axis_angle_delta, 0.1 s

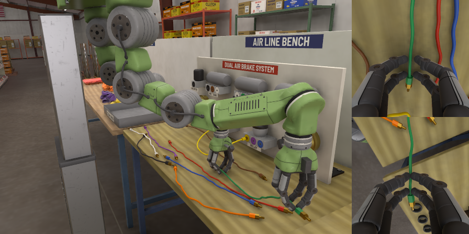R 337 -574 955, 0 0 -100, 93 -36 0, 0, tips 18 -7 148, 18 8 148, -18 8 148, -18 -9 148. L 441 -122 815, 0 0 -100, -99 11 0, 10, tips 19 14 147, 18 -12 146, -18 -13 147, -18 14 147. Base. Camera -171 -977 1360, 41 86 -28, 90 -44 -4

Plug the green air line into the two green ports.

right position: 0.1 0.0 0.0; rotation: 0.45 0.89 0.06 0.1; thumb: 0.0 2.0 -1.1; index: 0.0 -2.8 -1.6; middle: 0.0 -3.0 -1.7; ring: 0.0 3.0 -1.7
left position: 0.0 0.2 -0.4; rotation: 0.94 -0.33 0.08 0.4; gripper: 0.0; thumb: 0.0 -0.6 0.0; index: 0.0 0.4 0.0; middle: 0.0 0.5 0.0; ring: 0.0 -0.4 0.0
base: 0.0 0.0 0.0
